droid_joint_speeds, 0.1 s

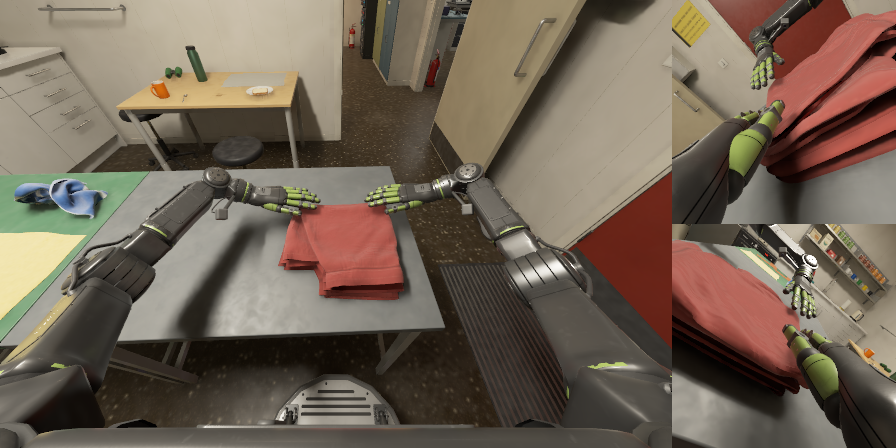R joints 57 28 -38 46 104 -84 -84, 582 -182 826, 3 37 -93, 7 93 37, 29, tips 55 104 75, 26 143 97, 5 153 102, -18 145 97, -40 123 85. L joints 59 32 -55 56 116 -69 -79, 578 144 821, 5 -36 -93, -12 93 -36, 28, tips 55 -104 74, 26 -141 100, 5 -153 101, -18 -145 97, -40 -125 83. Torso joints 361. Base. Head 0 48. Camera 103 0 1327, 67 0 -74, 0 -100 0

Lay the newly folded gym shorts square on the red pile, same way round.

[0.00, 0.00, 0.00, 0.00, 0.00, 0.00, 0.00, 0.69, 0.000, 0.000, 0.000, 0.000, 0.000, 0.000, 0.000, 0.000, 0.000, 0.000, 0.000, 0.000, 0.000, 0.000, 0.000, 0.00, 0.00, 0.00, 0.00, 0.00, 0.00, 0.00, 0.70, 0.000, 0.000, 0.000, 0.000, 0.000, 0.000, 0.000, 0.000, 0.000, 0.000, 0.000, 0.000, 0.000, 0.000, 0.000, 0.000, 0.000, 0.000, 0.00, 0.00, 0.00]
